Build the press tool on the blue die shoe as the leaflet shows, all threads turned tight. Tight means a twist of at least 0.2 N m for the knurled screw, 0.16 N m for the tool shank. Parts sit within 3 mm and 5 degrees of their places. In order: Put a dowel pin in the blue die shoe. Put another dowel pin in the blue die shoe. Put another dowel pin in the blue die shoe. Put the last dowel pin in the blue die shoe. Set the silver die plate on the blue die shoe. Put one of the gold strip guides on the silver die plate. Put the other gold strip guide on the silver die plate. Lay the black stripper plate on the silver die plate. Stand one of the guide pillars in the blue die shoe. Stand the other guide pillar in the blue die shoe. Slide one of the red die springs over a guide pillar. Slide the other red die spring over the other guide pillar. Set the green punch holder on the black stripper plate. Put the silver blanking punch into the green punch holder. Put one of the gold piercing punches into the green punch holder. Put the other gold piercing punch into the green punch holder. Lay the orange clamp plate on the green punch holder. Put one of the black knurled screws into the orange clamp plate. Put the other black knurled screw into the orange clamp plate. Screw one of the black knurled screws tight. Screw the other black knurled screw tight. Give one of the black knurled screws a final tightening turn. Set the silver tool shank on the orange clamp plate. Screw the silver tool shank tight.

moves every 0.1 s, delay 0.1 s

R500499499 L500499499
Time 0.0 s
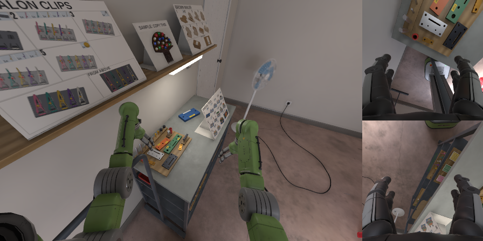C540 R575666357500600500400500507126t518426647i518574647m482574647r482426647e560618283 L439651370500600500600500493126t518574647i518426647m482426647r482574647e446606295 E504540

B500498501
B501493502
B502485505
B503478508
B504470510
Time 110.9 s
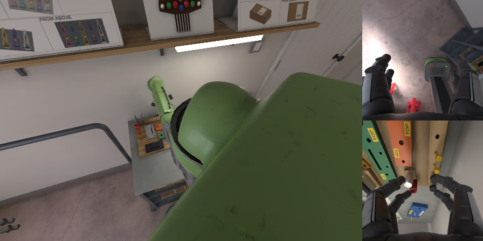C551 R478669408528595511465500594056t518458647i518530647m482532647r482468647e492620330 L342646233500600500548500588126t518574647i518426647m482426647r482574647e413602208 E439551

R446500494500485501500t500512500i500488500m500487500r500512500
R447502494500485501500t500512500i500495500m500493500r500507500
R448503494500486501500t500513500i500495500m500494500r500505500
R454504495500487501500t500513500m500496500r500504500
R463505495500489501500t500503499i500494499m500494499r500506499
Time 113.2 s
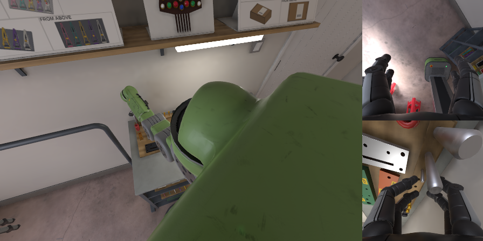C551 R441680405523595519435500576017t518483646i518516647m482516646r482484646e473612331 L342646233500600500548500588126t518574647i518426647m482426647r482574647e414602208 E439551

R501498499t500503500i500497500m500498500r500502500
Rt500505500i500495500m500496500r500504500
Ri500495500m500496500
Rt500505500i500495500m500496500r500504500
Rt500505500i500495500m500496500r500504500
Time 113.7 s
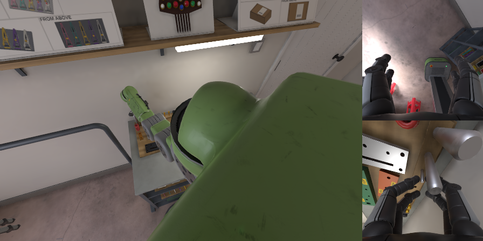C551 R441680405522596520435500576008t518488646i518512647m482513646r482487646e473612331 L342646233500600500548500588126t518574647i518426647m482426647r482574647e414602208 E439551

Rt500505500i500495500m500496500r500504500
Rt500500499i500499499m500496500r500504500
Rt500499499m500495500r500504500
Rm500495500r500504500
Ri500498499m500498500r500502500
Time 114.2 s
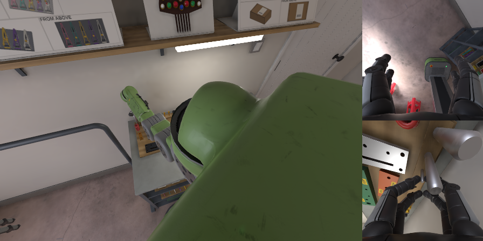C551 R441680405522596519435500576006t518489647i518511647m482507647r482492646e473612331 L342646233500600500548500588126t518574647i518426647m482426647r482574647e414602208 E439551

Rt500505499i500494498m500496498r500504498
Rt500508497i500489496m500491495r500509495
Rt500508497i500488496
R501497498t500508497m500491496r500509496
R501495499m500491496
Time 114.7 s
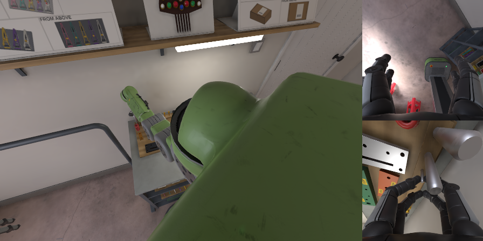C551 R441680405522596519435500576003t518490646i518509647m482506646r482494646e473612331 L342646233500600500548500588126t518574647i518426647m482426647r482574647e414602208 E439551

R501491499i500489495
R501488499
R501487498
R501488498
R501492498
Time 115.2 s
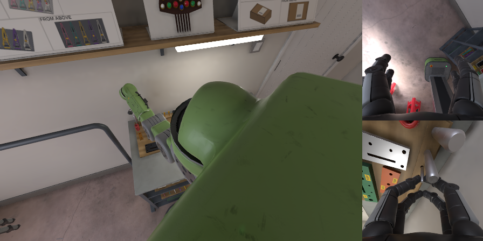C551 R440675405522596520434500576003t518490647i518509647m482506646r482494646e473612330 L342646233500600500548500588126t518574647i518426647m482426647r482574647e414602208 E439551

hold
hold
hold
R502489499
R506478500500499500500
R517469503
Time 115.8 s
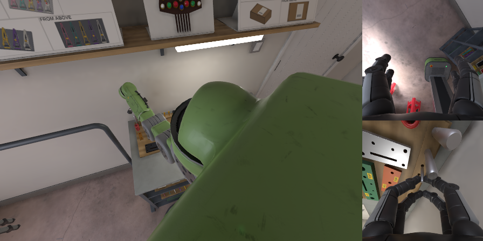C551 R441672405522596520434500576003t518490647i518509647m482506646r482494646e473612330 L342646233500600500548500588126t518574647i518426647m482426647r482574647e414602208 E439551

R529467505499498500500
R540473508499497499500
R548483510500496499500
R553492510500496499500
R553497511500496499500
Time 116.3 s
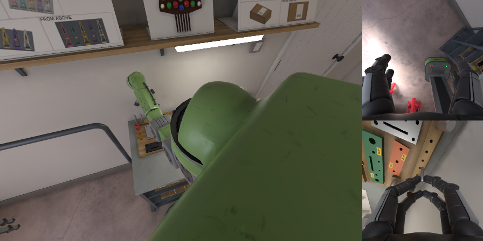C551 R457659409521596521431500572003t518490647i518509647m482506646r482494646e482615330 L342646233500600500548500588126t518574647i518426647m482426647r482574647e414602208 E439551

R553501511500496499500
R552504511499496500500
R552505510500496500500
R552504511500496499500
R552505510500496499500
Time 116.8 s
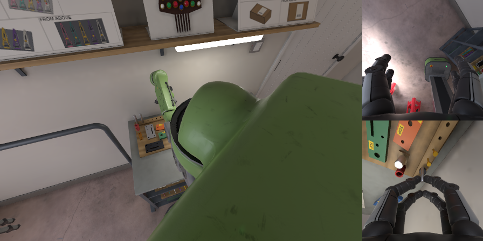C551 R482659415519596521426500567003t518490647i518509647m482506646r482494646e496619331 L342646233500600500548500588126t518574647i518426647m482426647r482574647e413602208 E439551

R552504511500496500500
R553505510500496500500
R552504511501495499500
R552504510501495499500
R552504510501496499500
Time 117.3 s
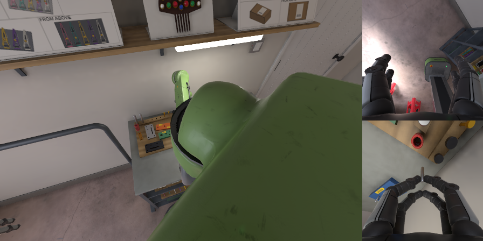C551 R512663422518596523420501560003t518490647i518509647m482506646r482494646e508620333 L342646233500600500548500588126t518574647i518426647m482426647r482574647e413602208 E439551

R552504510500496500500
R552504510500496500500
R552504510501496500500
R552505510501496500500
R551506511501496499500
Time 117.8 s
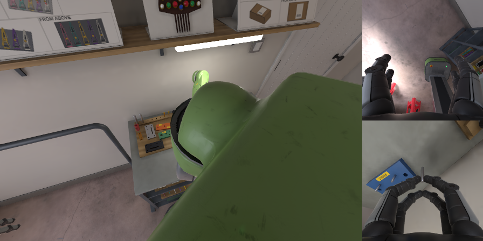C551 R540666428516596524416501554003t518490647i518509647m482506646r482494646e520617337 L342646233500600500548500588126t518574647i518426647m482426647r482574647e413602208 E439551

R549507510501496499500
R543507508501496500500
R534507506501497500500
R521506504
R510504501
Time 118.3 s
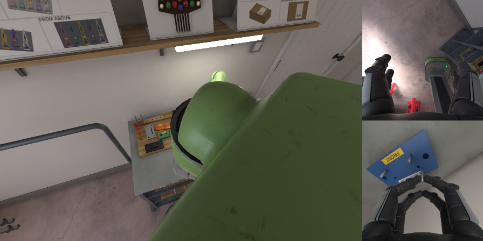C551 R564671434514596525412501548003t518490647i518509647m482506646r482494646e533608344 L342646232500600500548500588126t518574647i518426647m482426647r482574647e413602208 E439551

R503502499
R500501499
hold
Rt500508496i500490496
hold
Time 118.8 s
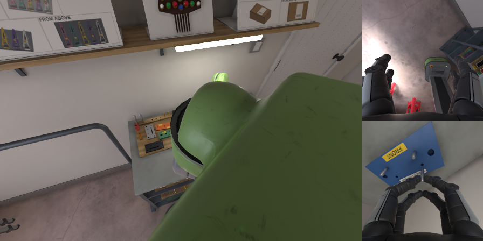C551 R566672435515595526412501547003t518490647i518509647m482506646r482494646e534606345 L342646232500600500548500588126t518574647i518426647m482426647r482574647e413602208 E439551

hold
hold
R500499498500499500500
hold
R501498498500500500500
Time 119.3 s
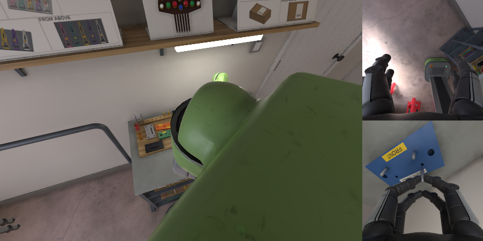C551 R566673435515595526412501547003t518490646i518509647m482506646r482494646e534606345 L342646232500600500548500588126t518574647i518426647m482426647r482574647e413602208 E439551

hold
hold
R500499499
hold
hold
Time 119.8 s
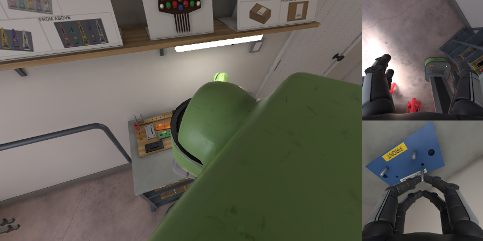C551 R566672435515595526412501547003t518490646i518509647m482506646r482494646e534606345 L342646233500600500548500588126t518574647i518426647m482426647r482574647e413602208 E439551

hold
hold
hold
hold
hold
R499499498
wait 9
R501501498501500501500
R502503498501500502500
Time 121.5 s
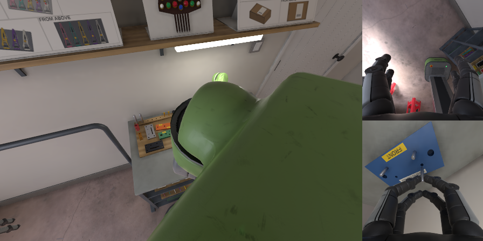C551 R566673435515595526412501547003t518490646i518509647m482506646r482494646e534606345 L342646232500600500548500588126t518574647i518426647m482426647r482574647e413602208 E439551

R502504498501500502500
R500503498
R500504498
R500503499
R500501499
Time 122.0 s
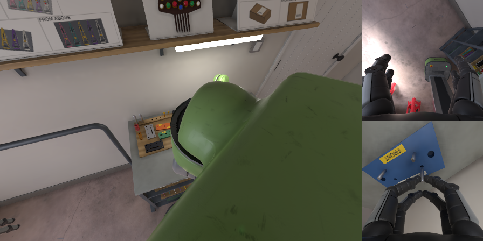C551 R566675434513595527412498547003t518490646i518509647m482506646r482494646e535606344 L342646232500600500548500588126t518574647i518426647m482426647r482574647e413602208 E439551

R500500498
R500501498
R500502498
R500501499
R501501499
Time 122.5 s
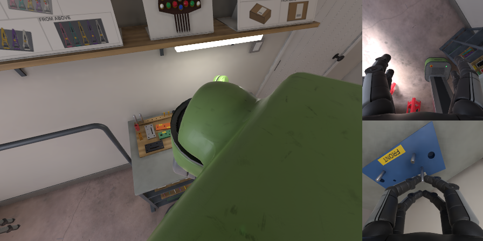C551 R566677434513595527412498547003t518490646i518509647m482506646r482494646e535606344 L342646232500600500548500588126t518574647i518426647m482426647r482574647e413602208 E439551

hold
hold
R500498498
hold
hold
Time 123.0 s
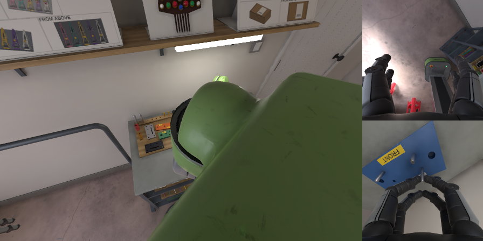C551 R566677434513595527412498547003t518490646i518509647m482506646r482494646e535606345 L342646232500600500548500588126t518574647i518426647m482426647r482574647e413602208 E439551

hold
R500502499
R500506498
R500508498
R500507498t500506498i500492497m500493497r500507497
R500503499500500500500t500502499i500497499m500498499r500502499
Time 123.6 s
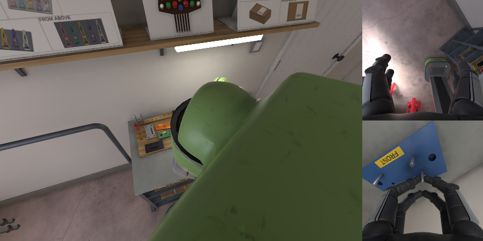C551 R566680434513595527412498547003t518490646i518509647m482506646r482494646e535605345 L342646233500600500548500588126t518574647i518426647m482426647r482574647e413602208 E439551

Rt500499500i500501500m500501500r500499500
R500499498t500499500i500501500m500501500r500499500
Rt500498500i500502500m500502500r500498500
Rt500498500i500502500m500502500r500498500
Rt500494500i500506500m500507500r500493500
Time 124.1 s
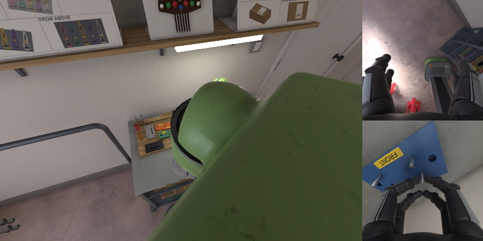C551 R566681435513596527412499547007t518488647i518512647m482508646r482492646e535605346 L342646233500600500548500588126t518574647i518426647m482426647r482574647e413602208 E439551

Rt500496500m500508501
Ri500504500r500494501
Rr500496501
R500498498m500502500
R501493498
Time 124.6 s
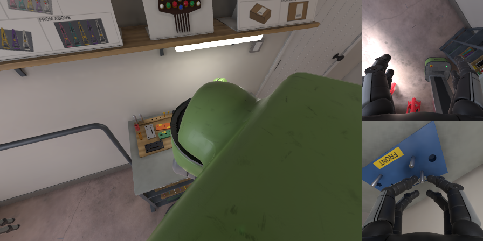C551 R566681434513596527412499547017t518484647i518517647m482515647r482485647e535605346 L342646232500600500548500588126t518574647i518426647m482426647r482574647e413602208 E439551

R501488499
R500485499
R500486498
R500491498
hold
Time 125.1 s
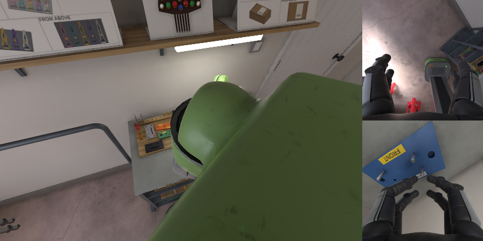C551 R566676435513595527412499547017t518484647i518517647m482516647r482484647e535606345 L342646233500600500548500588126t518574647i518426647m482426647r482574647e413602208 E439551

hold
hold
R495493493499498501500t500495500i500505500m500505500r500495500
R488486486498496501500t500493500i500506500m500507500r500493500
R478482476498493501500
R469481469497490501500
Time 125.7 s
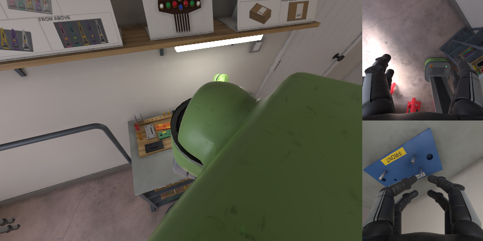C551 R564673432511596526410498544024t518480647i518520647m482519647r482481647e533609342 L342646232500600500548500588126t518574647i518426647m482426647r482574647e412602207 E439551

R464482464495488501500
R463483463495487502500
R462485462494487502500
R462486462494488501500
R462486463494487501500
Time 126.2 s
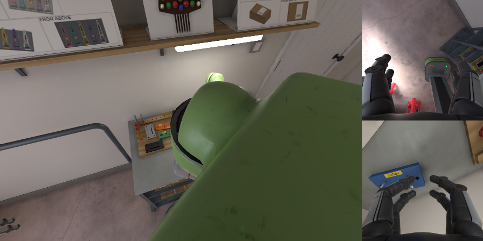C551 R546664414505598521403499525030t518477647i518523647m482523647r482477647e525622328 L342646233500600500548500588126t518574647i518426647m482426647r482574647e413602208 E439551

R462486463494487501500
R462485462494487501500
R461485462494487501500
R461486462494487500500
R462486462494487500500
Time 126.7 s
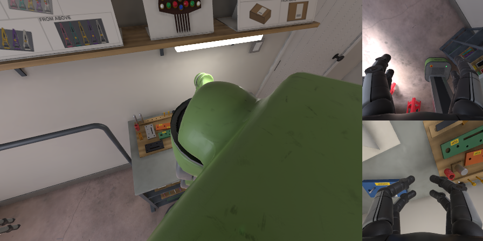C551 R527657397500599515400500504030t518477647i518523647m482523647r482477647e517625316 L342646233500600500548500588126t518574647i518426647m482426647r482574647e413602208 E439551

R462486462494487500500
R461487463494488500500
R462489463494488499500
R464492465494488499500
R472497471495490500500
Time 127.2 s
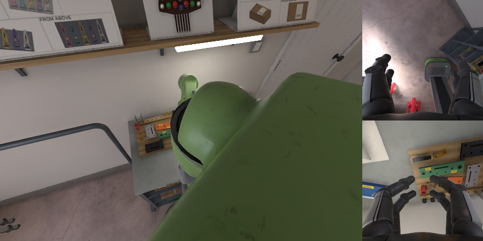C551 R504649375500600505402501479030t518477647i518523647m482523647r482477647e511618302 L342646233500600500548500588126t518574647i518426647m482426647r482574647e413602208 E439551

R481501480496493500500
R490502489498496500500
hold
hold
hold
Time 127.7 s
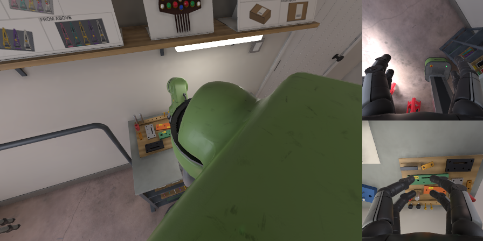C551 R495649366500600500405500468030t518477647i518523647m482523647r482477647e509614296 L342646233500600500548500588126t518574647i518426647m482426647r482574647e413602208 E439551

hold
hold
B499501500
B495504498
B488507494
B481510491
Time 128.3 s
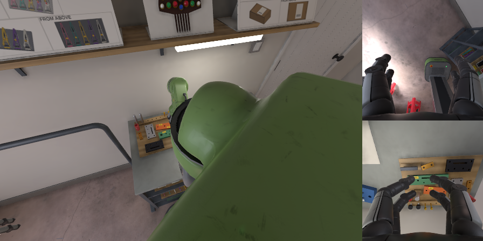C551 R495649366500600500405500468030t518477647i518523647m482523647r482477647e510614295 L342646233500600500548500588126t518574647i518426647m482426647r482574647e413602207 E439551

B475514489
B469518486
B463521483
R500499498 B458524481
B454527479
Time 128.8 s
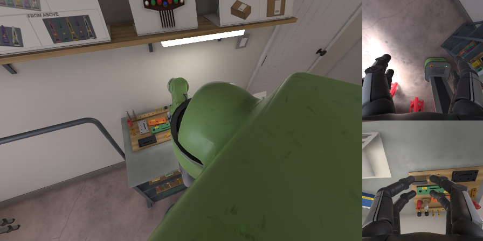C551 R496649366500600500405500468030t518477647i518523647m482523647r482477647e510614295 L343646232500600500548500588126t518574647i518426647m482426647r482574647e414602207 E439551

B449529476
B446531475
B443533474
B440535472
B438537471
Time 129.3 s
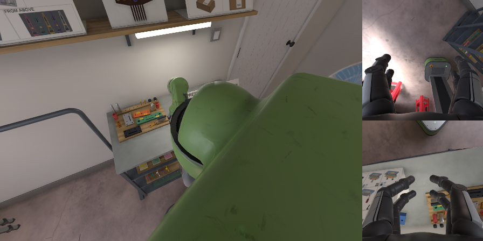C551 R495649366500600500405500468030t518477647i518523647m482523647r482477647e509614295 L342646232500600500548500588126t518574647i518426647m482426647r482574647e413602208 E439551

B437537471
R500499498 B437537471
B437537471
Re499494500 B438537471
Re500490498 Le499501500 B440536471
